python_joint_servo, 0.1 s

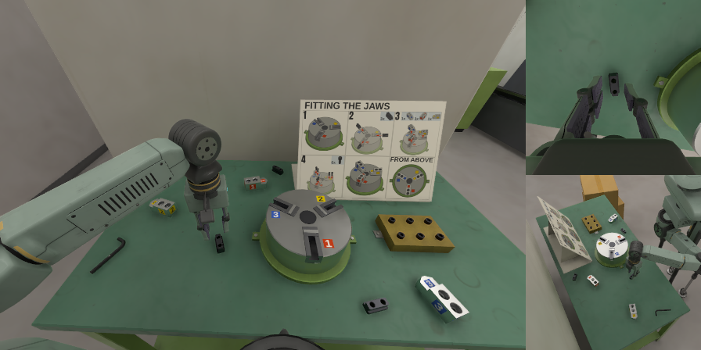R joints -102 102 70 127 69 98 125, 514 209 65, 0 0 -100, 44 -90 0, 36. Torso joints 565. Base. Camera 239 20 486, 76 18 -63, 23 -97 0
arm.servo_j([-1.774, 1.773, 1.229, 2.212, 1.201, 1.717, 2.190])
arm.gripper.move(0.036)
torso.move(0.565)
base.move(0.000, 0.000, 0.000)

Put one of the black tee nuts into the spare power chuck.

arm.servo_j([-1.777, 1.766, 1.268, 2.227, 1.228, 1.688, 2.111])
